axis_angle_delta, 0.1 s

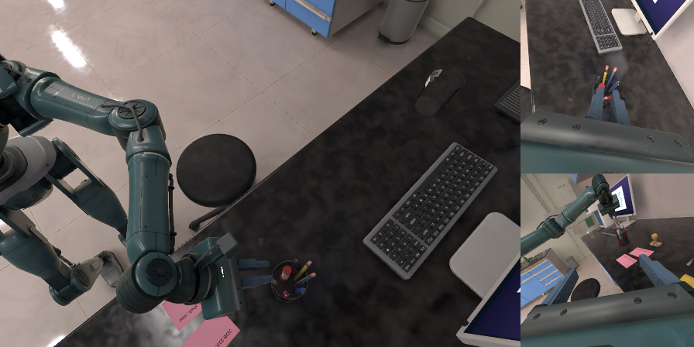R 411 -64 235, 36 92 -14, 90 -38 -19, 110. L 666 384 235, 34 62 -70, 89 -45 3, 14. Camera 731 342 776, -36 27 -89, 65 76 -3

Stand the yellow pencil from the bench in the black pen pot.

right position: 0.0 0.0 0.0
left position: -0.2 -0.3 0.4; rotation: -0.27 0.65 0.71 0.2
